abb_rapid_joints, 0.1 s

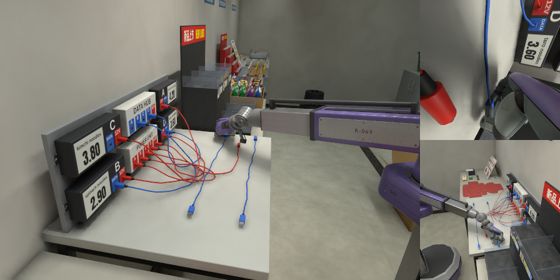R joints 57 80 175 -30 -29 -37, 429 -714 855, -39 -70 -60, 91 -39 -14, 0, tips 18 35 104, 19 60 104, 7 32 72, -8 28 66, -17 30 58. Torso joints 618. Base. Camera 763 487 1354, -19 -90 -39, -98 20 2
MoveAbsJ [56.7,79.8,175.1,-29.9,-28.6,-36.5], vmax, fine, tool0;
g_MoveTo 0.0;
Set_thumb [17.8,34.7,103.8];
Set_index [18.7,60.0,103.8];
Set_middle [7.1,32.0,72.1];
Set_ring [-7.8,28.2,66.1];
Set_little [-17.0,30.2,58.1];
Set_torso [618.3];
Set_base [0.0,0.0,0.0];

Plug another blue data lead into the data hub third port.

MoveAbsJ [57.1,82.5,167.7,-23.9,-29.7,-43.8], vmax, fine, tool0;
Set_thumb [18.8,43.1,98.8];
Set_index [20.7,50.0,98.3];
Set_middle [7.1,32.5,70.2];
Set_ring [-7.8,28.4,63.6];
Set_little [-16.9,31.2,58.0];
